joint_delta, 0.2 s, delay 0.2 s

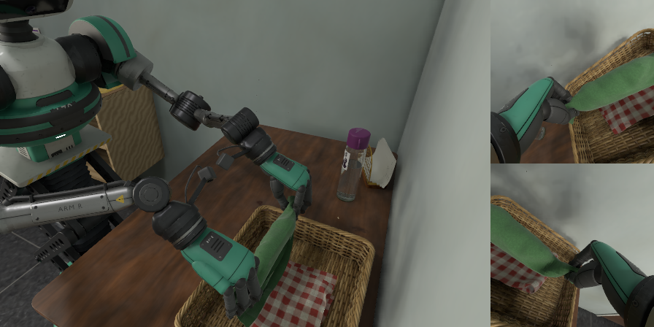R joints 82 31 -79 77 40 -57 54, 700 -124 144, 18 0 -98, 98 1 18, 0, tips 16 37 125, 21 51 126, 6 51 126, -13 47 122, -28 49 109. L joints 60 14 -40 74 14 -70 36, 700 97 142, 17 1 -99, -99 -1 -17, 0, tips 15 -37 125, 22 -52 126, 2 -49 126, -13 -47 122, -28 -49 109. Torso joints 226. Base. Camera 848 -364 589, -42 72 -55, 87 49 -2

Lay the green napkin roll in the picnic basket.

R487507500513496496513500t504540479i497477489m499488494r500501500l500501500 L481507501517502497505500t506460478i497523489m503513492r500500500l500500500 B500500500
